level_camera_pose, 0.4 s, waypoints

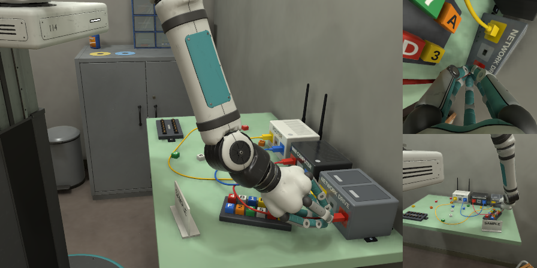R 247 423 595, 78 61 13, 59 -64 -49, 6, tips 0 -12 149, 10 -4 151, 5 8 151, -8 8 147, -11 -4 151. Base. Camera 472, 0 39 92, 100 -1 0
R562606399578561513559436451006t500500500i500500500m500500500r500500500l500500500 B500500500

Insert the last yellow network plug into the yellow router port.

R563606399578562513559436451035t500486498i513496495m510513496r493512500l486496495
